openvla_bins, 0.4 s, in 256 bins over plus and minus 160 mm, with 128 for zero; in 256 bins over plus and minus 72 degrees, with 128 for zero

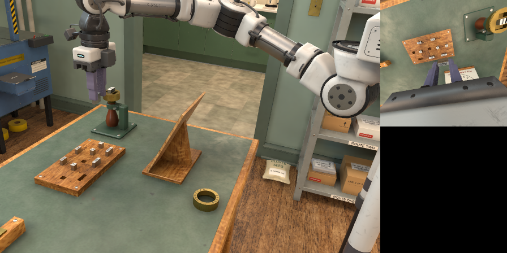R -233 -84 835, -7 90 44, 33 -39 86, 25. Base. Camera 497, 8 -89 -44

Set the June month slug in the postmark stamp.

135 90 199 128 128 128 0 128 128 128
